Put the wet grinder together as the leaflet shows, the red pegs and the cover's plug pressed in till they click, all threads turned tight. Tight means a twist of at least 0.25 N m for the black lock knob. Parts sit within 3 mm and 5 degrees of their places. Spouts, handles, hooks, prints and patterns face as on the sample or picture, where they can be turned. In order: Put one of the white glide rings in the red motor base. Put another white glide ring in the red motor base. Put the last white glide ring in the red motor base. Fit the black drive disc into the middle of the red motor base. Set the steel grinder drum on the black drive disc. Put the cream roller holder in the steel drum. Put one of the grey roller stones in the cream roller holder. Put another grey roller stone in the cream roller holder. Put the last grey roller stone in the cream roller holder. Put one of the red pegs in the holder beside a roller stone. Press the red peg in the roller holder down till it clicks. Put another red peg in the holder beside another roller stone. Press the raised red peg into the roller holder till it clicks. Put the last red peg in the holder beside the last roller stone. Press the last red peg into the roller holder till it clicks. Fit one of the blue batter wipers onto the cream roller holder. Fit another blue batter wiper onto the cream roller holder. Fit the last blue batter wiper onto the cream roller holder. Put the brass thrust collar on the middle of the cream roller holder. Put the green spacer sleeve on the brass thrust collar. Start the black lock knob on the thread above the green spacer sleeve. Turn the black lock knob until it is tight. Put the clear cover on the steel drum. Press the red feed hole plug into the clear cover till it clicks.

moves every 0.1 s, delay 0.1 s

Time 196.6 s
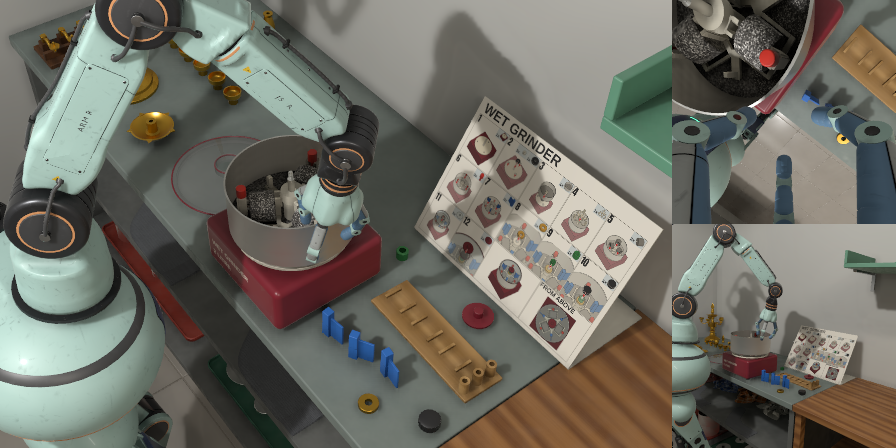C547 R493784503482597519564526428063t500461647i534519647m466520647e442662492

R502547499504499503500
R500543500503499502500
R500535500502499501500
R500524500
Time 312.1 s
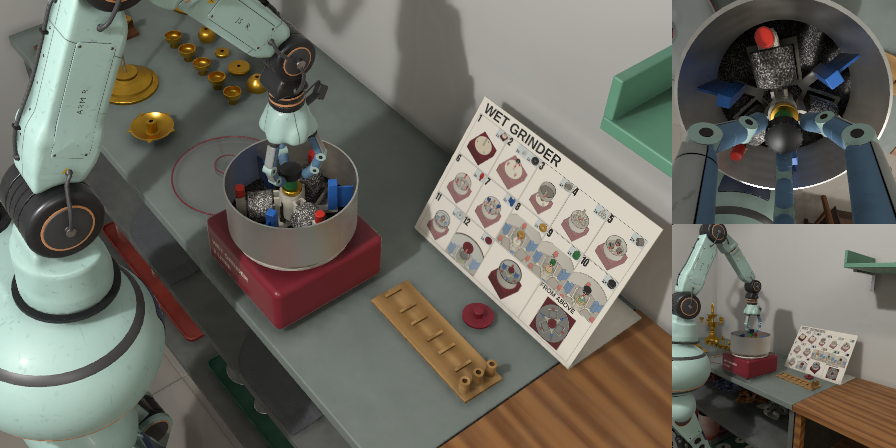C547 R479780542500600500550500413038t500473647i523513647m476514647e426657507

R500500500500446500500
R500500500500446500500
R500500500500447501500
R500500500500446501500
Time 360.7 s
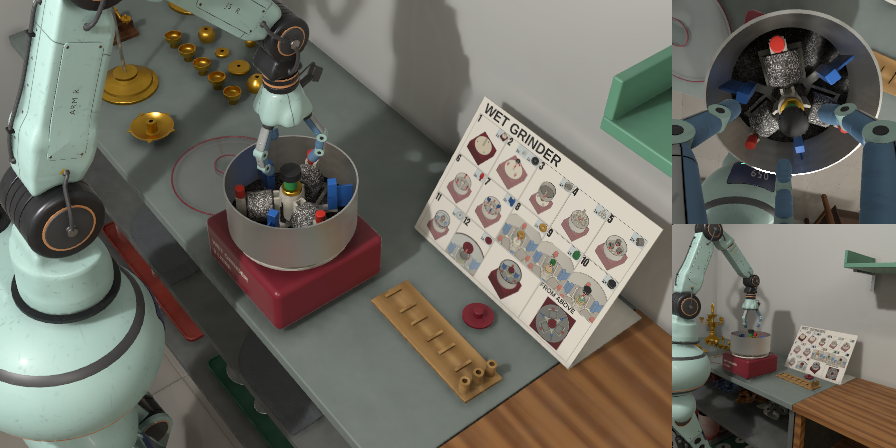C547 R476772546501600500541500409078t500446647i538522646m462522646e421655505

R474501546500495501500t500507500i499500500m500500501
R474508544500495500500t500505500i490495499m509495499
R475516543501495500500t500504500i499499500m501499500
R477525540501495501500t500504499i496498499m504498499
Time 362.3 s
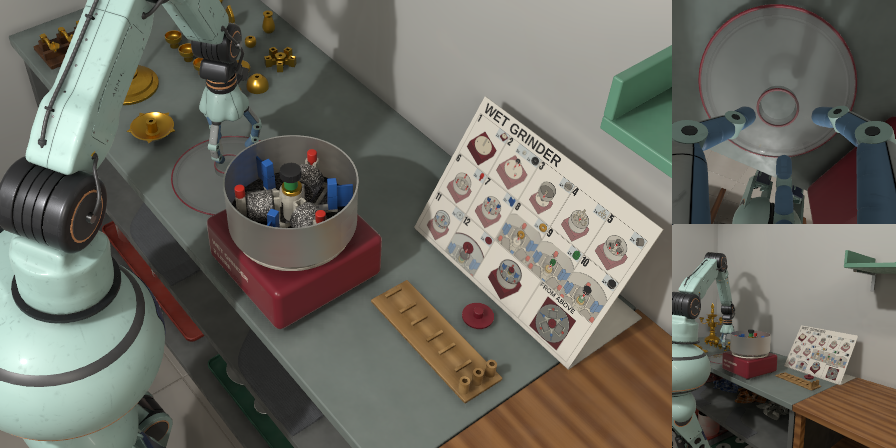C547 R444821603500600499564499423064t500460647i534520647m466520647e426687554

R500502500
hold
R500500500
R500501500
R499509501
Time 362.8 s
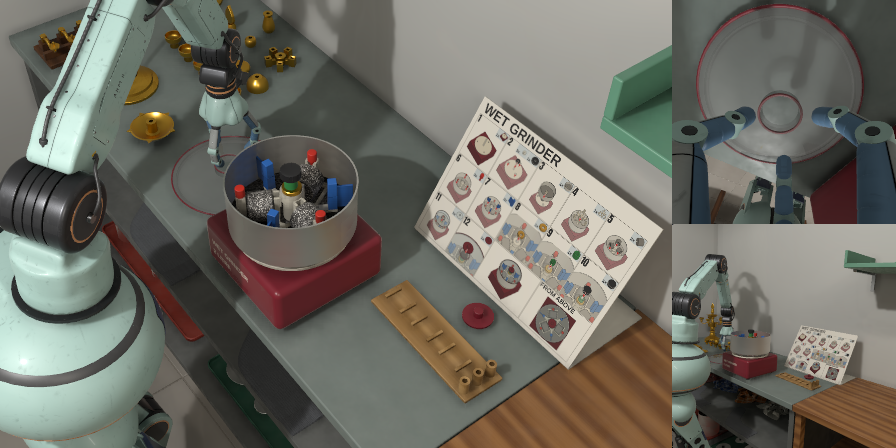C547 R443823603500600500564500423064t500460647i534520647m466520647e426689555

R498516502
R498518503
R498517502
R499515500
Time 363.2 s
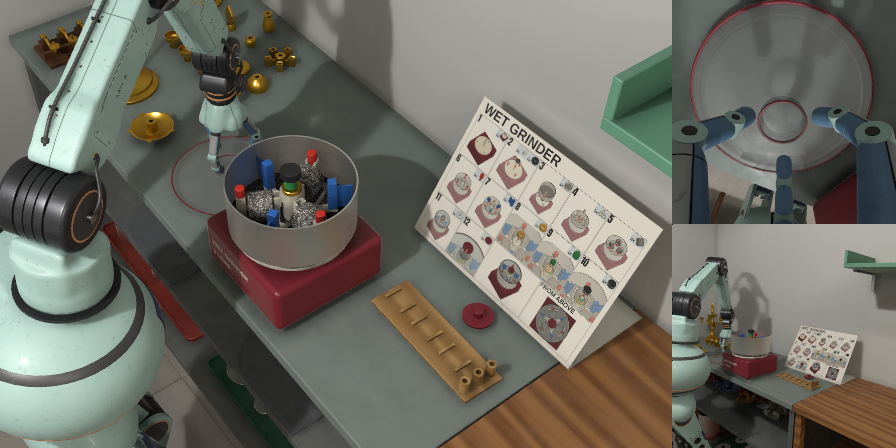C547 R443829604500600500564500423064t500460647i534520647m466520647e427693558

R500512500
R500507500
R500503500
hold
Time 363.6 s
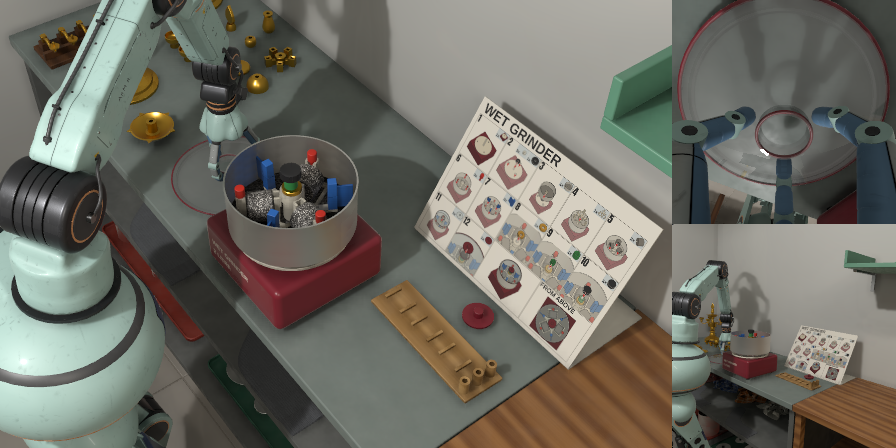C547 R442834604500600500564500423064t500460647i534520647m466520647e428697560

hold
Rt500505500i495497500m505497500
hold
Rt500505500i495497500m505497500
Rt500505500i495497500m500500499
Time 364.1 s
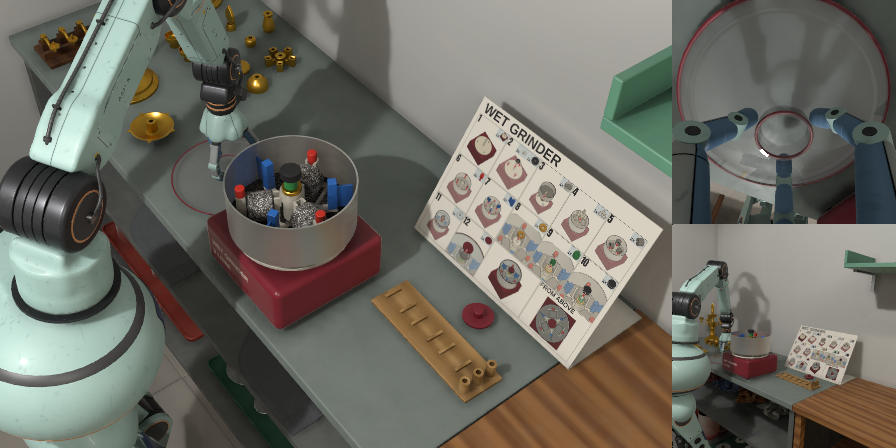C547 R442834604500600500564500423057t500463647i531518647m468518647e428697560

Rt500504499i494496498m507496498
Rt500514495i481489492m520488492
Rt500524491i470482484m532482485
Rt500527489i467481481m534481482
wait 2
R500490500
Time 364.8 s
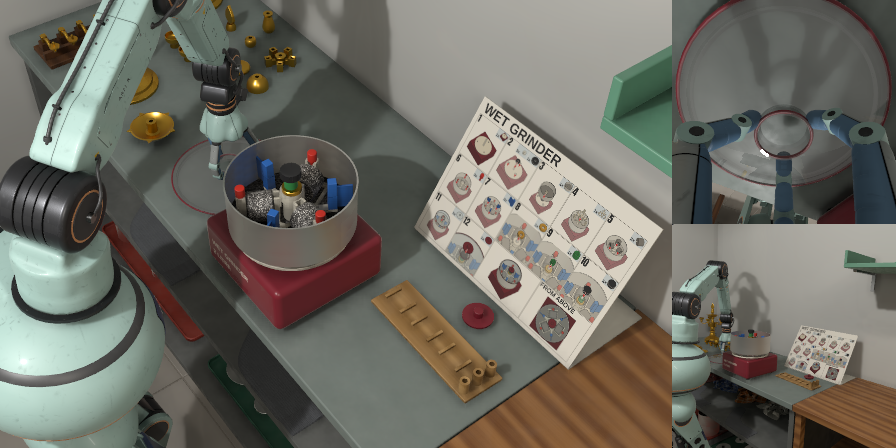C547 R442834604500600500564500423051t500467646i528517646m471517646e428697560

R500479500500501501500
R500465499500503501500
R500455499500505500500
R499448499500506500500
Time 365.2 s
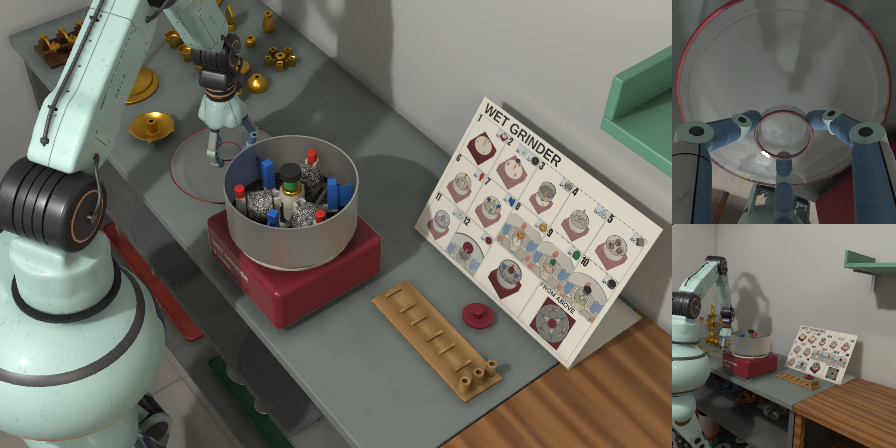C547 R442823604500600500561500421051t500467646i528517646m471517646e427691557

R499447499499506500500
R500447499499507500500
R501447499500507500500
R502447496500507500500
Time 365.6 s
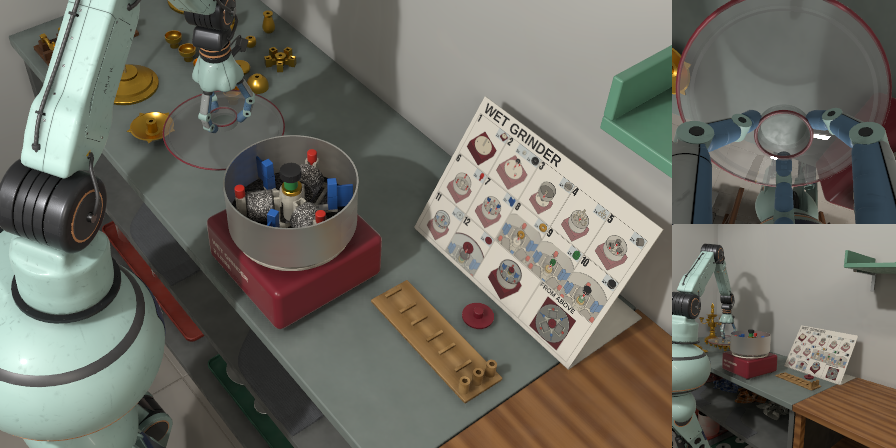C547 R442800604500600500553500415051t500467646i528517646m471517646e422677546

R504447492499507500500
R508449485499507500500
R513453479500507500500
R516458473500507500500
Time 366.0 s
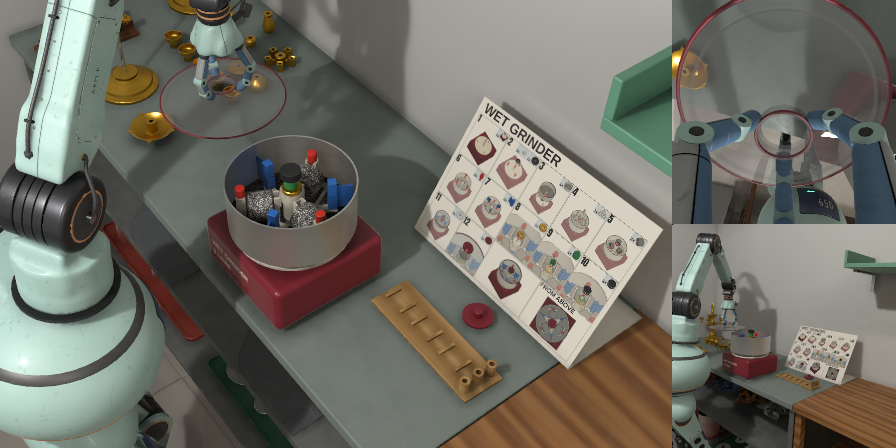C547 R445777599500600500544500410051t500467646i528517646m471517646e419666533

R518463468499506500500
R522470463499506500500
R524477459499507500500
R526486457499507500500
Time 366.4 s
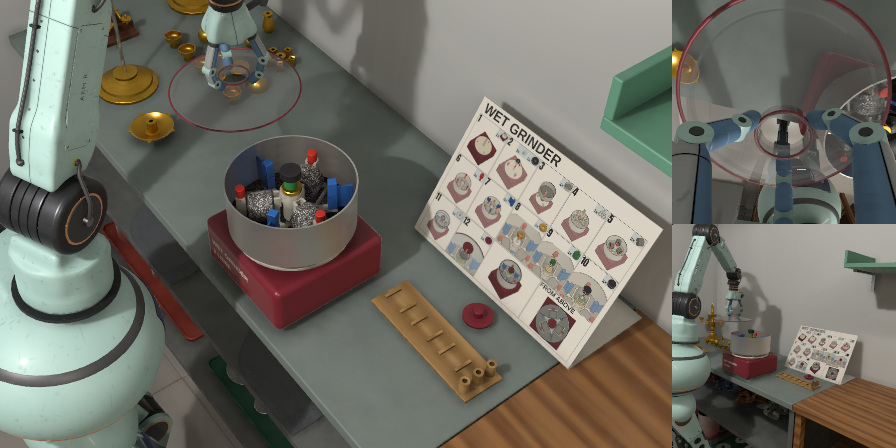C547 R454762584500600500534500406051t500467646i528517646m471517646e417658518

R527494455499507500500
R527499455500507500500
R527501454500507499500
R527502454499506499500
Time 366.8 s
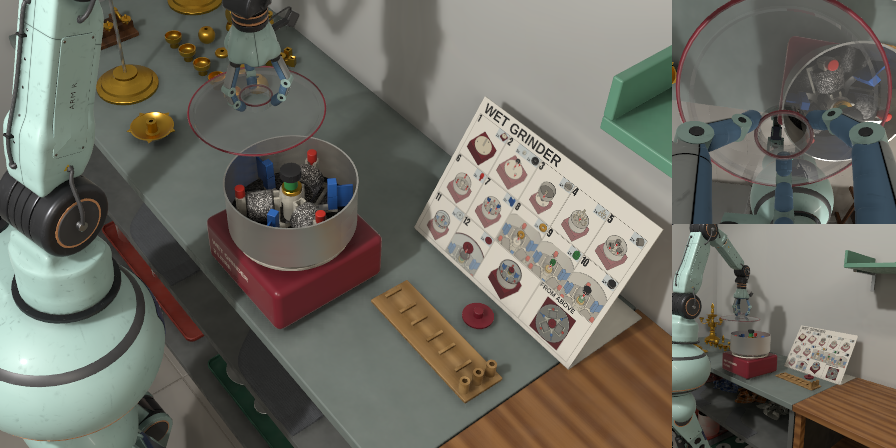C547 R465759564500600501524501403051t500467646i528517646m471517646e415654507

R527503455499506500500
R525506459499506500500
R521509466499506499500
R513511480499504499500
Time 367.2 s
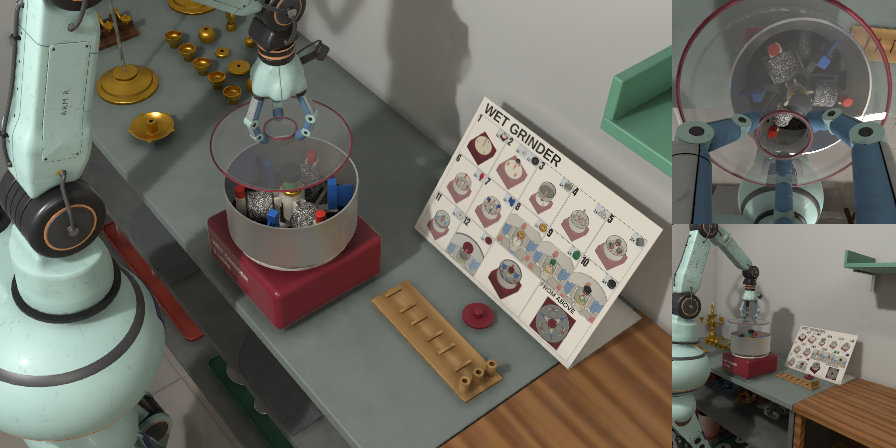C547 R476761545500600501514501401051t500467646i528517646m471517646e416653501

R505512492499502500500
R501508499
R500503500
hold
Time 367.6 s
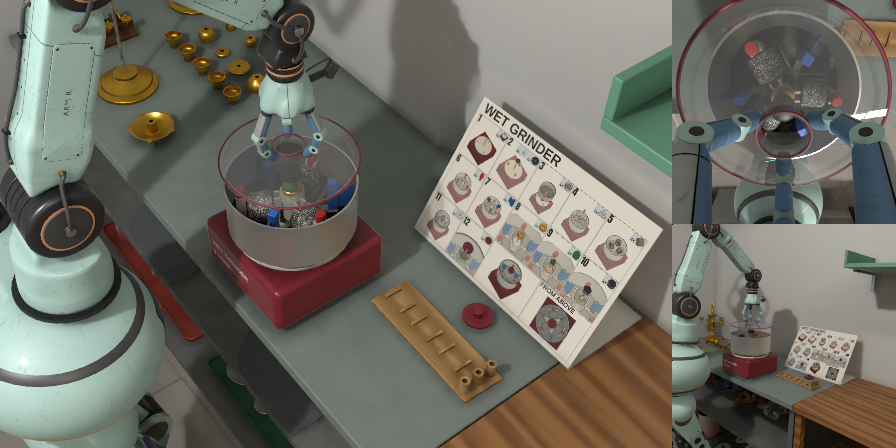C547 R479765542500600500511500401051t500467646i528517646m471517646e418654501

hold
R500508500
R500516501
R500520501
R500519500501500499500
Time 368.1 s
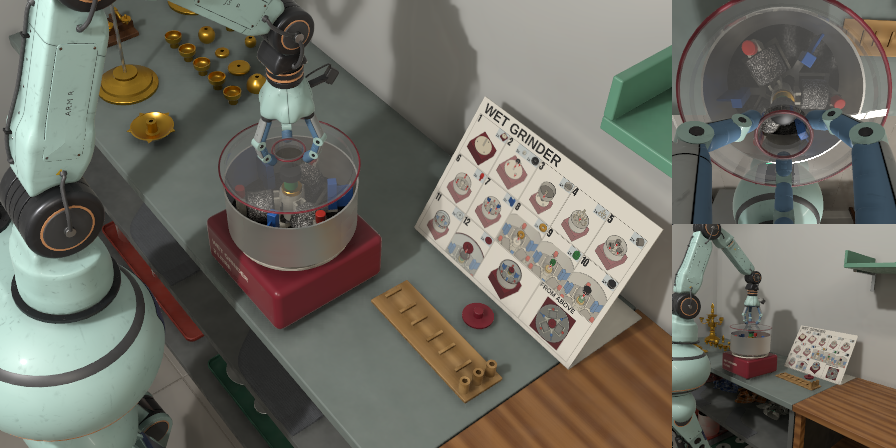C547 R479769542500600500511500401051t500467646i528517646m471517646e420654503

R499515500
R499511500
R500508500
R500507500
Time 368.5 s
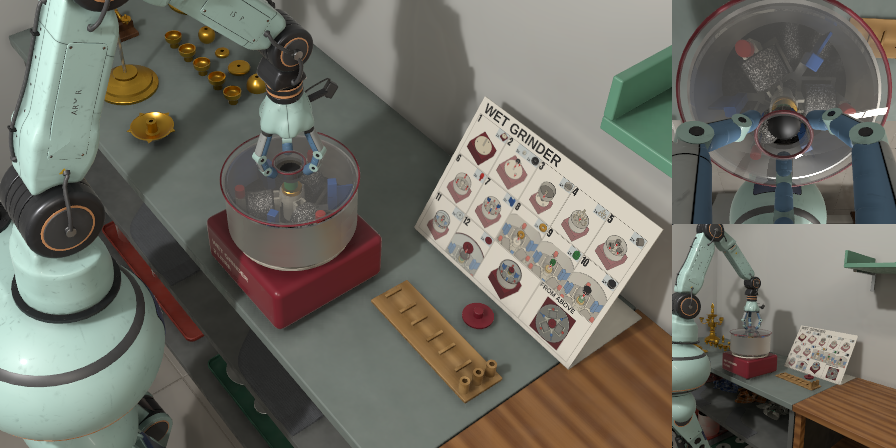C547 R478776542501600500511500401051t500467646i528517646m471517646e423656505

R500504500
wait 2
Rt500514495i482489493m518490493
Rt500499500i499500500m501500500
R500502500t500498500i502501500m498501500
Rt500496500i503502500m497502500
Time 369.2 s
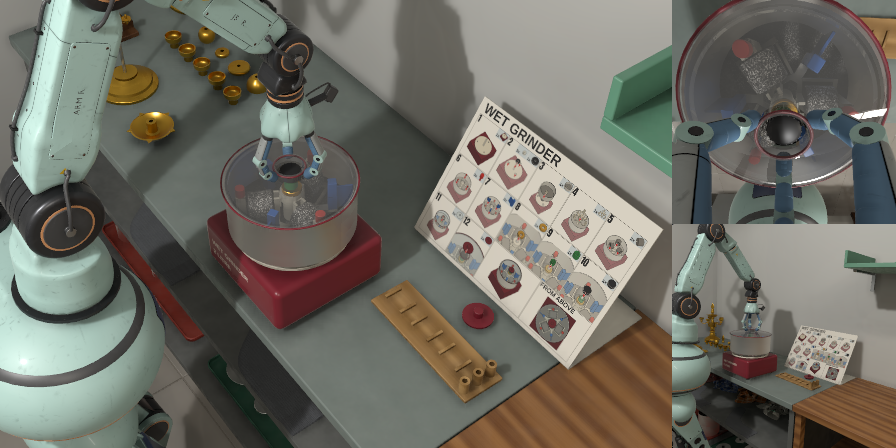C547 R478778542501600500511500401052t500465646i529517646m470517646e424656505

Ri503502500m497502500
hold
Ri502501500m498501500
Rm498501500
R500495500
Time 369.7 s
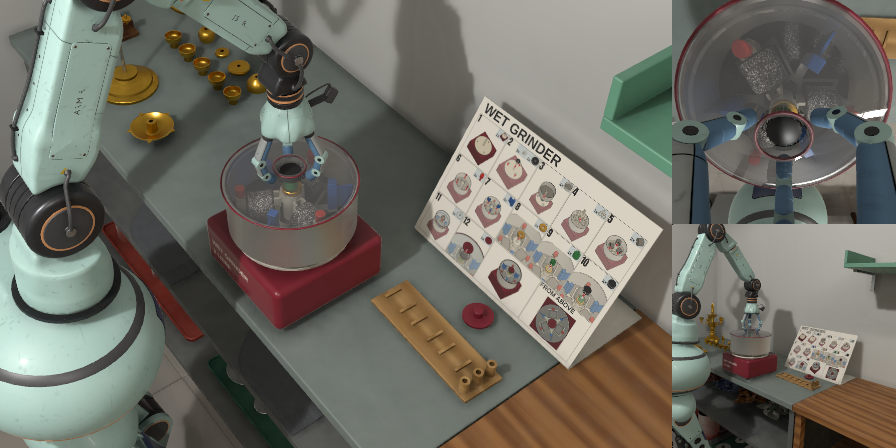C547 R478778542501600500511500401060t500462646i533519647m467519646e424656506

R500487500
R503480498500501500500t500499500
R509475496500503500500i501500500
R521478493500504500500
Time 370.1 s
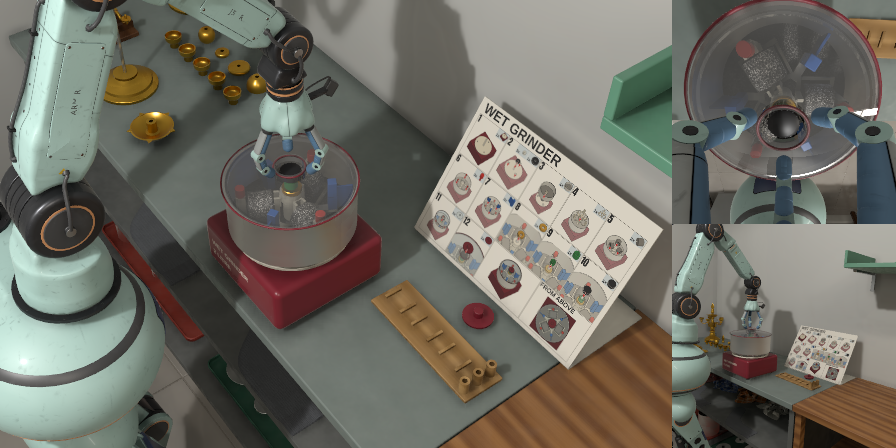C547 R479773541501600500511500401062t500461646i534520646m466520646e422655504

R536487488500505500500
R545497484500506501500
R548503483500506500500
R546509483499506500500
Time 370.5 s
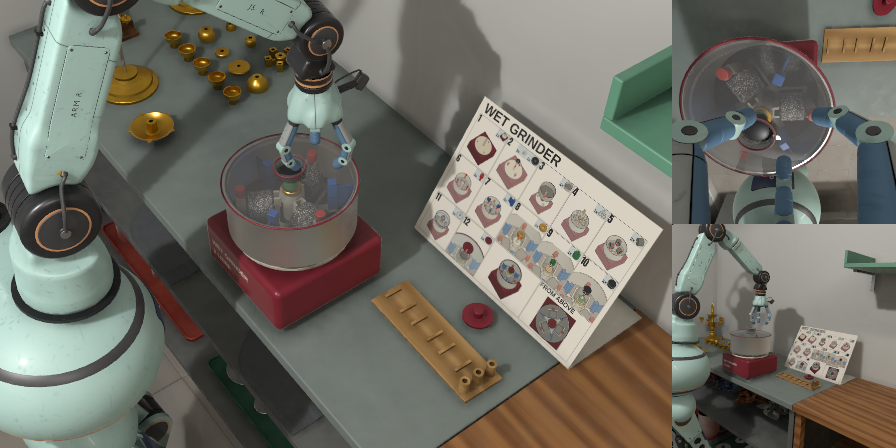C547 R493767536500600501503501400063t500461646i534520646m466520646e427657503

R544517484499506500500
R541524486500506499500
R539530486500506499500
R537532487500506499500
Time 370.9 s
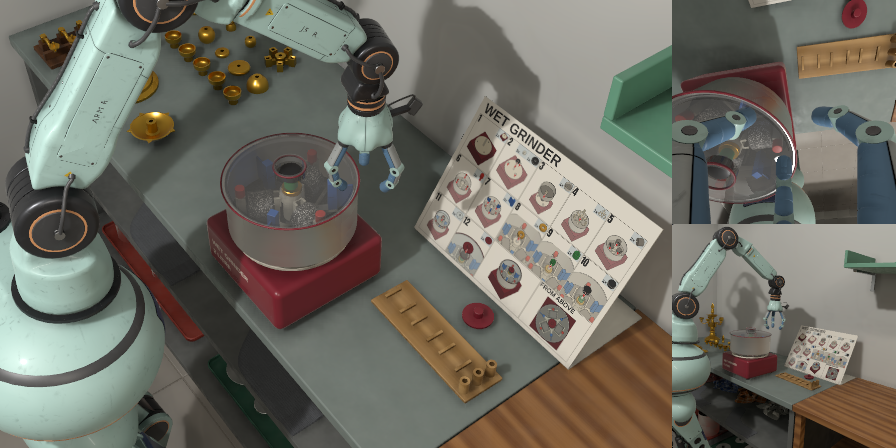C547 R512774529500600500494500400063t500461646i534520646m466520646e442664505

R537534487500506499500
R536534487500506499500
R536534488500505499500
R536533488500505499500
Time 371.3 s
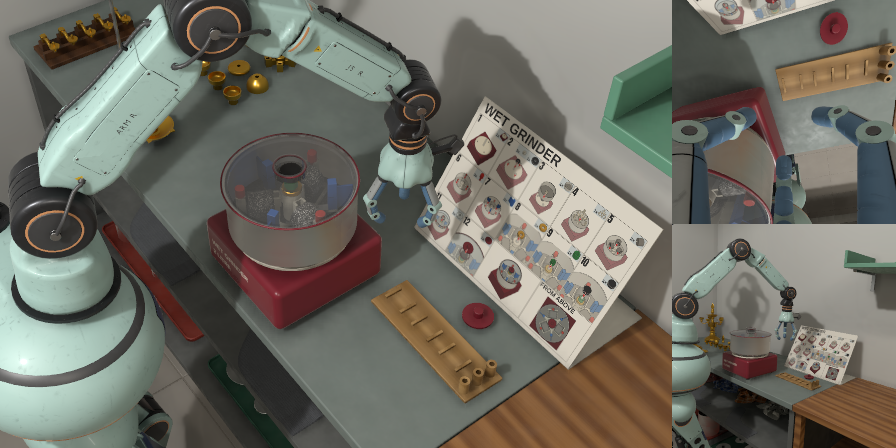C547 R528789523499600500485500401063t500461646i534520646m466520646e458676505

R536533487500506499500
R536533487500506499500
R536533487500506499500
R537533487500506499500
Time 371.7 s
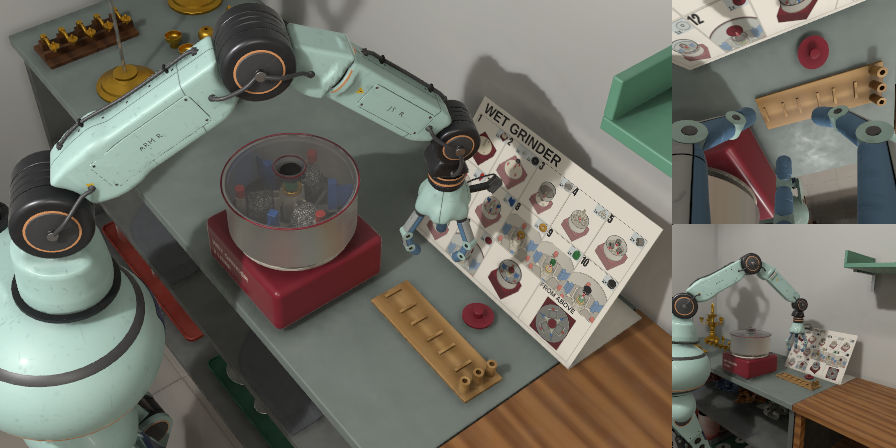C547 R544803517499600500477500403063t500461646i534520646m466520646e472692504

R537532488500505499500
R532533489500505499500
R523534492500505499500
R513529496500504499500
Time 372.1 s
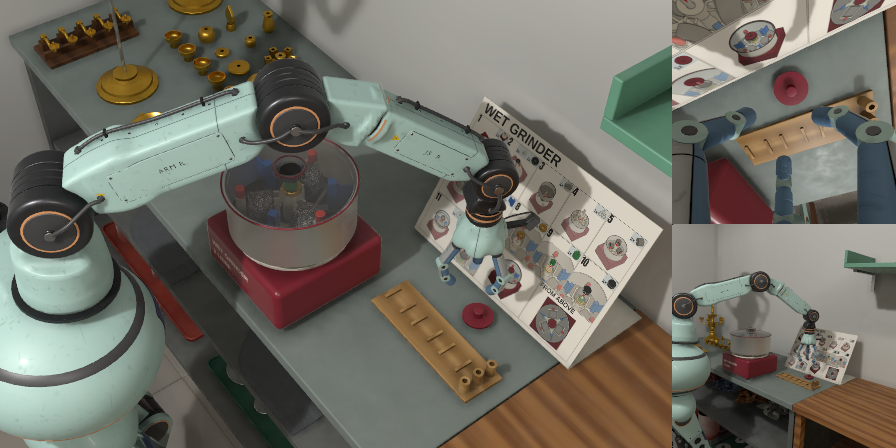C547 R559818511499600500468500405063t500461646i534520646m466520646e483713501

R505521499
R501512500
hold
hold
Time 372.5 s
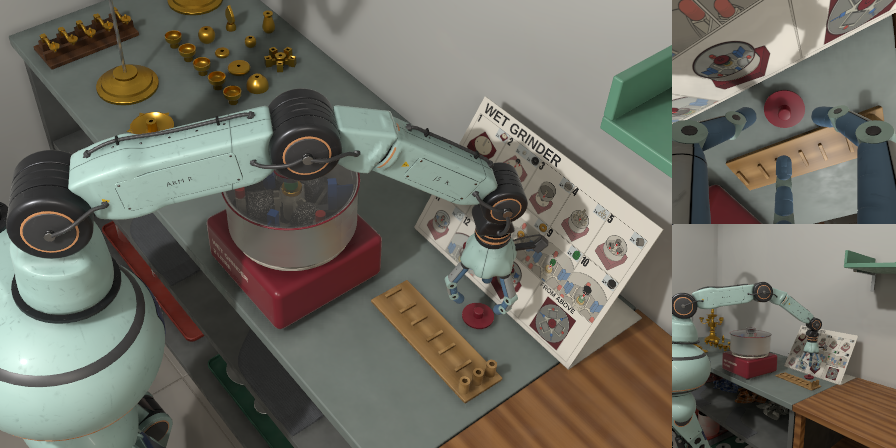C547 R562827510500600500465500406063t500461646i534520646m466520646e486724500

hold
R500509500t500511500i490494500m510495500
R501517500
R501519500t500511500i489494500m510494500
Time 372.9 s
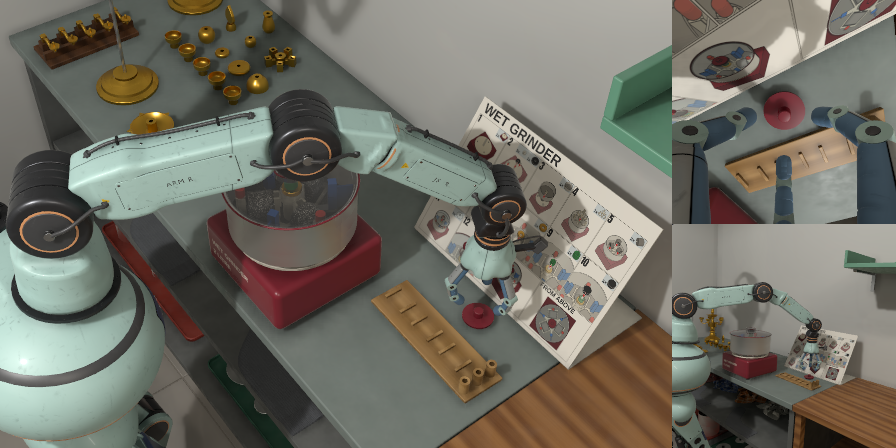C547 R562829510500600500465501406058t500463646i532518647m468519646e486724500

R500517500t500511500i490494500m509494500
R500515500t500501500i497499499m502499500
R500513500t500507498i490494496m509495497
R500507500t500504500i497498500m504498500
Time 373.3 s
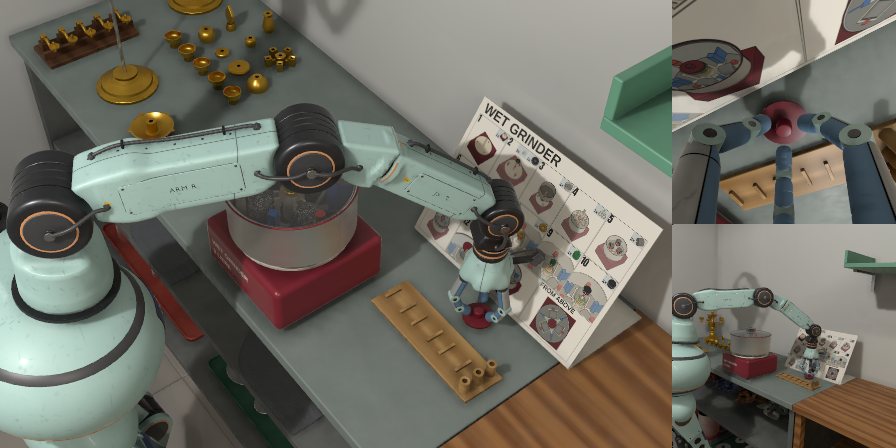C547 R562837510500600500465500406032t500476646i520512647m479512646e487731500

Rt500503501m502499501
Rt500500501i499500500m501499500
Rt500508497i489494495m511494495
Rt500502499i497499499m503498499
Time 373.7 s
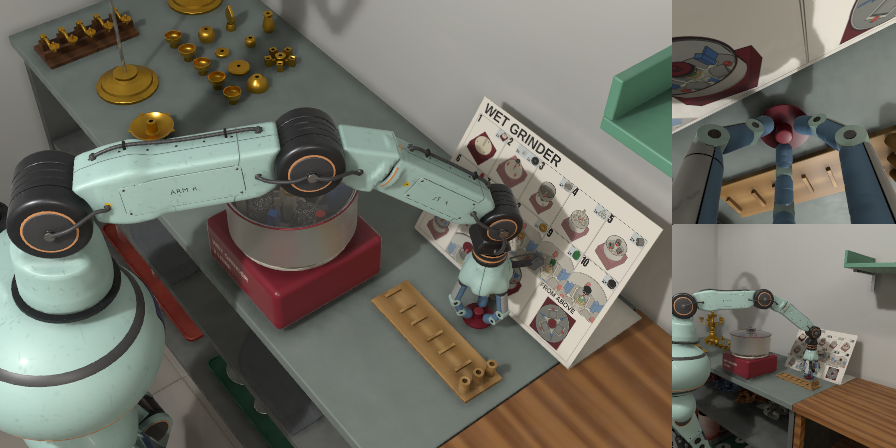C547 R562839510500600500465500406024t500480646i517510646m482510646e487732500

Rt500502501i500500502m500500502
Rt500501500i499500500m500500501
Rt500509496i490494495m510494495
Rt500516492i481489488m519489488
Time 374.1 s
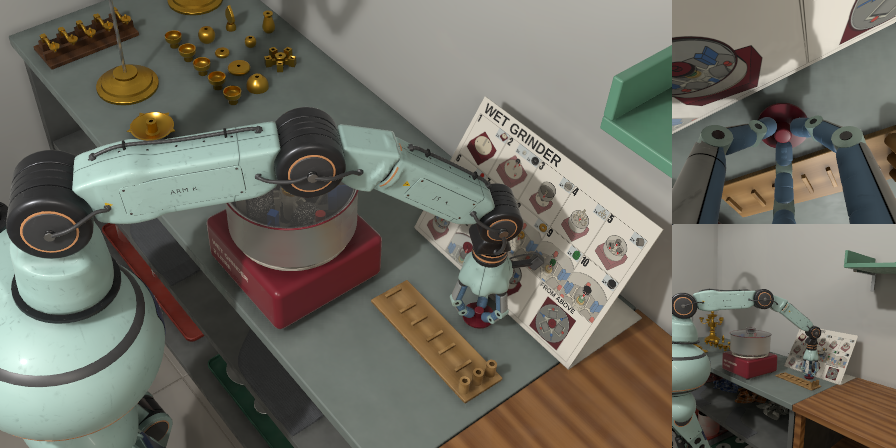C547 R562839510500600500465501406017t500483646i513508646m485508646e487732500

hold
hold
hold
R500491500499500500500
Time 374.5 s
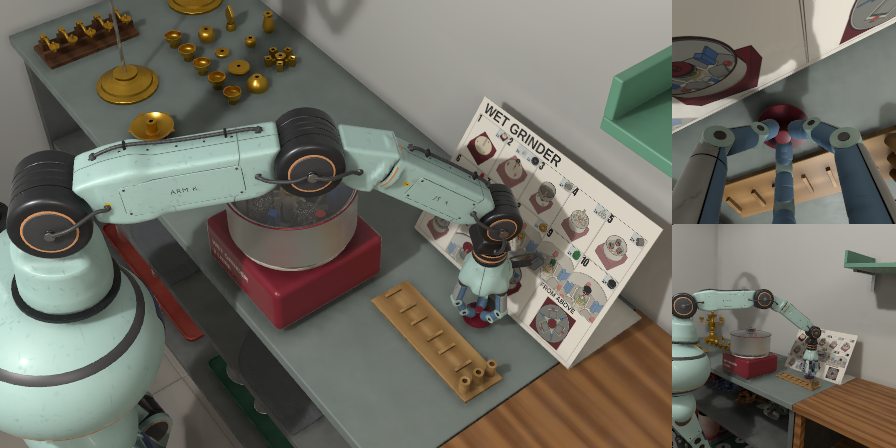C547 R562839510500600500465500406012t500486645i511507644m488507645e487732500

R500481500
R498469501500498500500
R493460502500497500500
R483458506500497500500
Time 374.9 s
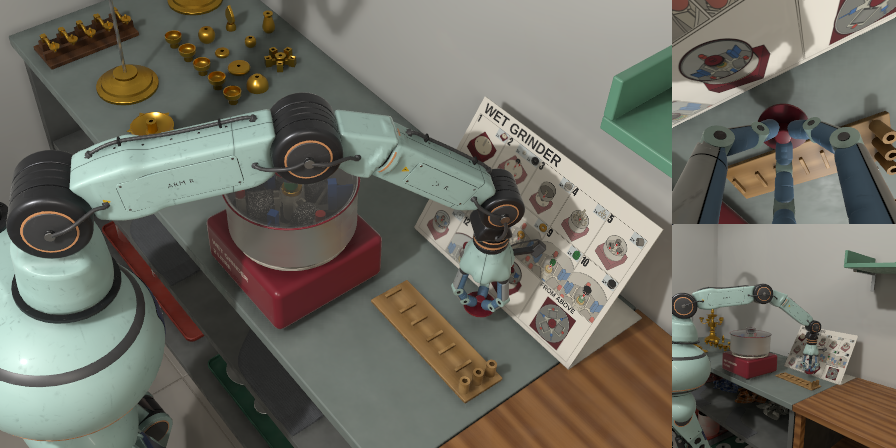C547 R562828510500600500467500406012t500486645i511507644m488507645e486725501

R474460510500497500500
R468462512500497501500
R466463512500496501500
R467464512500496501500
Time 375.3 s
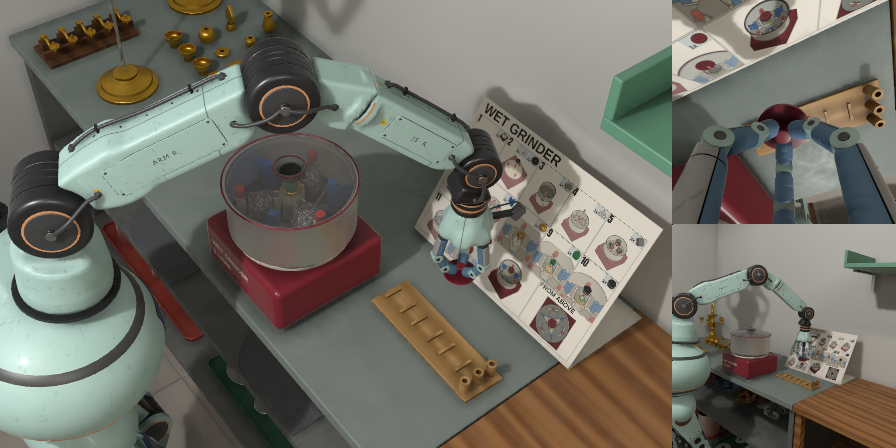C547 R550811515501600500471500404012t500486645i511507644m488507645e478703503

R467463512500497501500
R466463513500497501500
R466463513500496501500
R466463513500496501500
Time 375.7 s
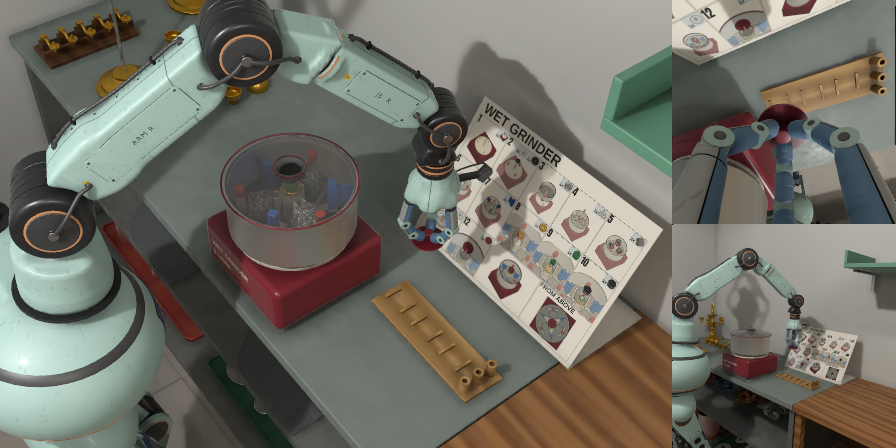C547 R536795520501600500476500403012t500486645i511507644m488507645e466685504

R466463512500497501500
R466463512500497501500
R466464513500497501500
R466466514500496501500
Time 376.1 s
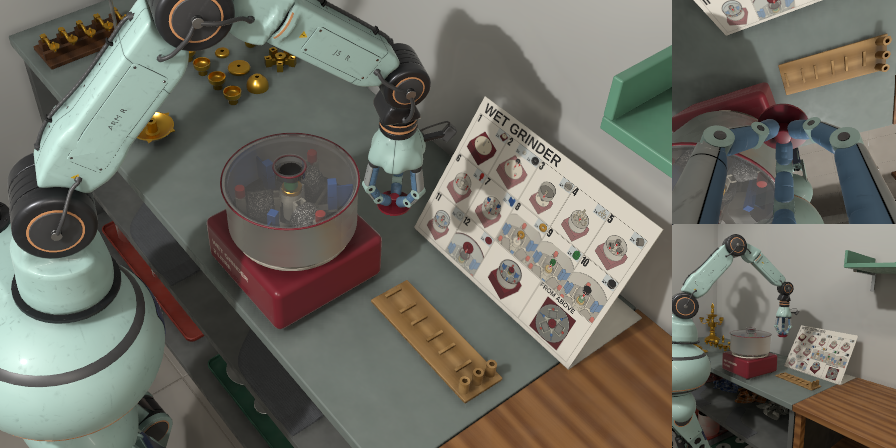C547 R521778526501600500482500402012t500486645i511507644m488507645e451670505

R463468514500496501500
R460472515500496501500
R457477516500497501500
R455484516500497501500
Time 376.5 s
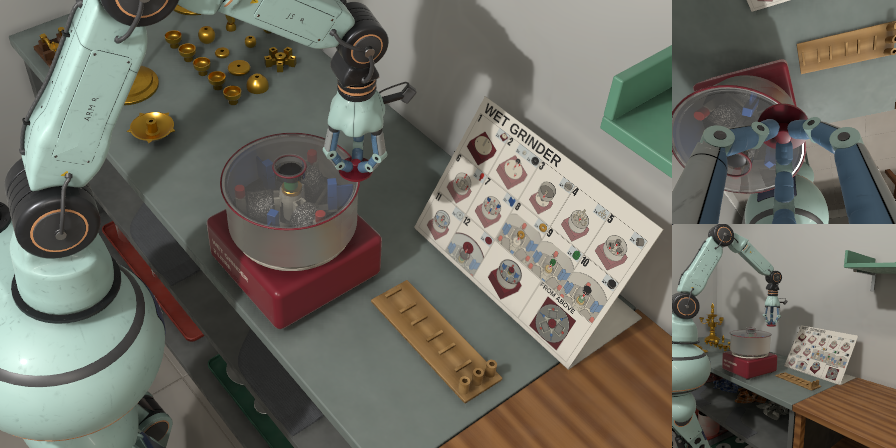C547 R504765532501600500487500401011t500486645i511507644m488507645e435660504

R455489517500496501500
R458494516500496501500
R463498514500497501500
R473501510
